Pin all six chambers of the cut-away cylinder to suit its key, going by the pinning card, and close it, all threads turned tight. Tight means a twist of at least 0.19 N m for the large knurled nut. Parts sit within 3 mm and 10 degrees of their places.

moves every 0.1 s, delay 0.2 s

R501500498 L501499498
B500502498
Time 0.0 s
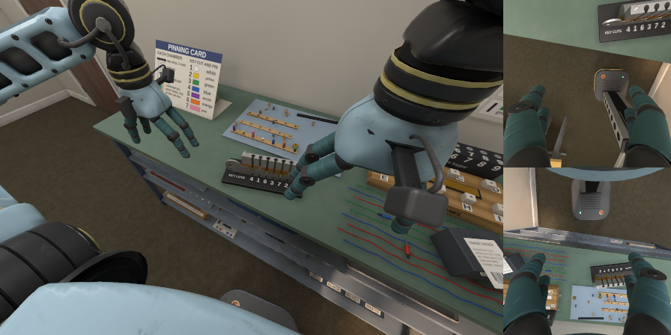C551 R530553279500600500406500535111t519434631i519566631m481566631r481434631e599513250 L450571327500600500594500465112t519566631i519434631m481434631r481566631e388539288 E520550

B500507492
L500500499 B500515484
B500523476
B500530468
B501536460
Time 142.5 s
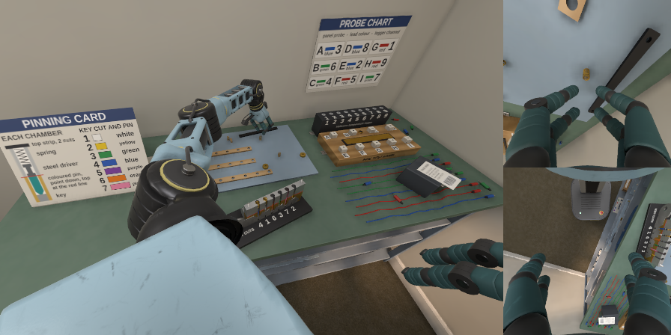C547 R555555248500600500449500586111t519434631i519566631m481566631r481434631e590516182 L513630430525594522434500575023t518519631i519481631m481481631r481519631e467569348 E559547

L500514497
hold
L499503498
hold
hold
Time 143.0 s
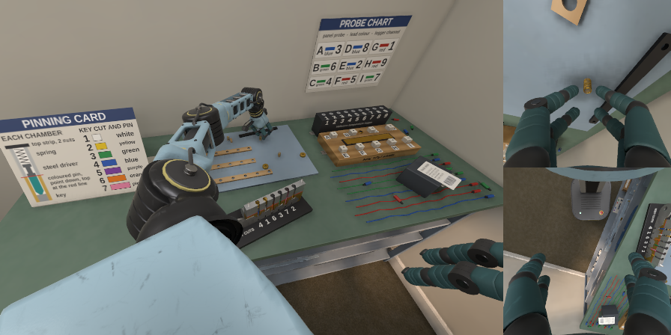C547 R555555248500600500449500586111t519434631i519566631m481566631r481434631e590516182 L513636429525594522434500575023t518519631i519481631m481481631r481519631e469571347 E559547

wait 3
L500498498
hold
hold
Lt500496500i500505500m500504500r500496500
hold
Lt500496500i500505500m500505500r500495500
Lt500496500i500505500m500505500r500495500
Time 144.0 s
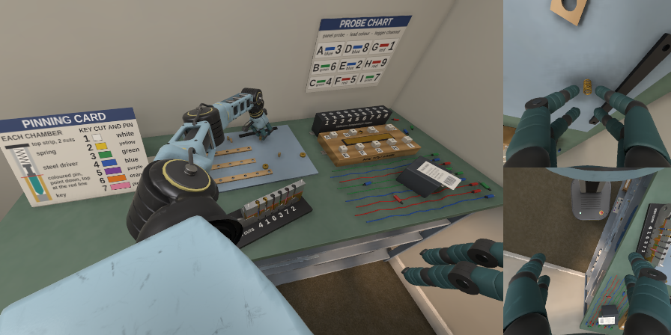C547 R555555248500600500449500586111t519434631i519566631m481566631r481434631e590516182 L513637429525594522434500575019t518517631i519483631m481483631r481517631e469572347 E559547

Lt500496500
Lt500497500i500504499m500504499r500496499
Lt500495498i500508497m500508497r500492497
hold
Lt500495498i500509497m500506498r500494498
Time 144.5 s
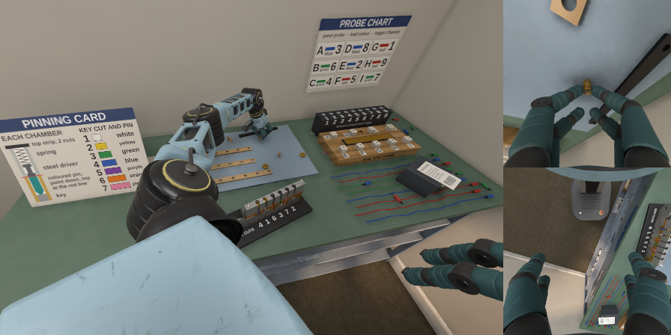C547 R555555248500600500449500586111t519434631i519566631m481566631r481434631e590516182 L513637429525594522434500575009t518513631i519487631m481489630r481511630e469572347 E559547

hold
hold
L500490498
L500481497
L501470494500503500500
L502462488501507499500
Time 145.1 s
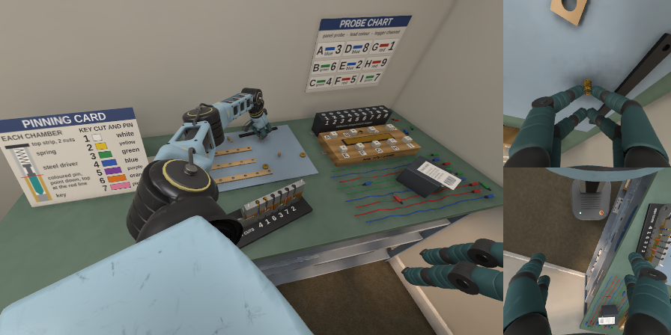C547 R555555248500600500449500586111t519434631i519566631m481566631r481434631e590516182 L513636429525594522434500575007t518512631i519489631m481493629r481507629e469571348 E559547

L506460473500513499500
L510462457500518499500
L514468443500521500500
L516474434500523500500
L517478430499524500500
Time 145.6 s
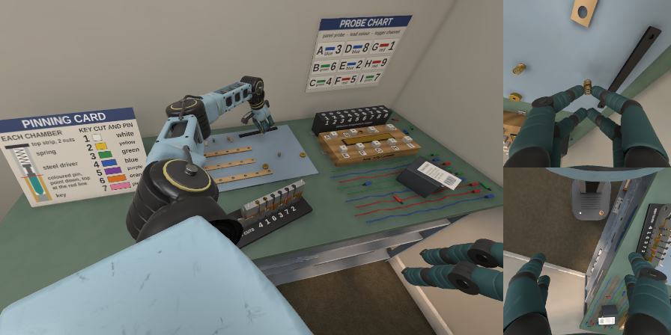C547 R555555248500600500449500586111t519434631i519566631m481566631r481434631e590516182 L515623423528594520443500582007t518512631i519489631m481493629r481507629e458566347 E559547

L517481428498525500500
L518482428498525500500
L517483428498525500500
L517483429499525499500
L517483429499525499500
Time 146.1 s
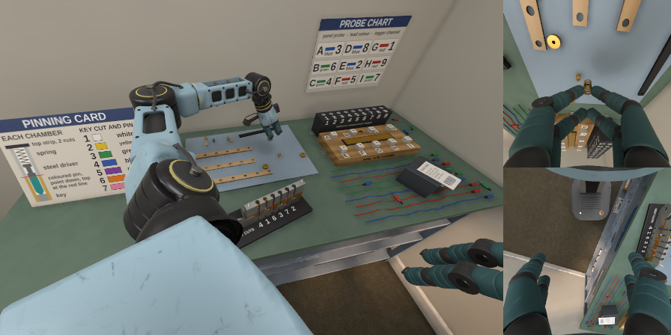C547 R555555248500600500449500586111t519434631i519566631m481566631r481434631e590516182 L522614397532594511471499596007t518512631i519489631m481493629r481507629e444556343 E559547

L517483429499525500500
L517483429499525500500
L517484429499525500500
L516484429498525500500
L516486429498524500500
